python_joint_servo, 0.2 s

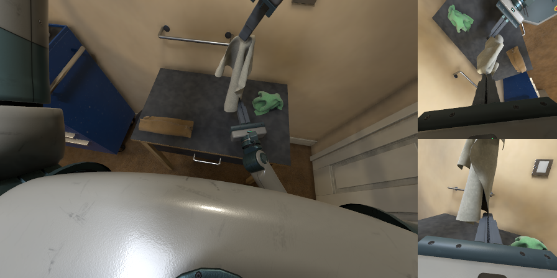R joints -8 17 -36 124 129 28 -125, 538 -55 946, 95 30 4, 30 -95 1, 2. L joints 123 4 -99 102 103 -96 -21, 534 -23 1225, 32 29 -90, -89 43 -17, 2. Torso joints 769. Base. Camera 113 8 1471, 41 6 -91, 15 -99 0
right.servo_j([-0.144, 0.294, -0.628, 2.168, 2.258, 0.483, -2.182])
right.gripper.move(0.002)
left.servo_j([2.146, 0.070, -1.728, 1.784, 1.806, -1.679, -0.359])
left.gripper.move(0.002)
torso.move(0.769)
base.move(0.000, 0.000, 0.000)

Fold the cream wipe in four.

right.servo_j([-0.084, 0.417, -0.660, 2.176, 2.383, 0.417, -2.165])
right.gripper.move(0.004)
left.servo_j([2.127, 0.123, -1.704, 1.805, 1.809, -1.639, -0.354])
left.gripper.move(0.000)
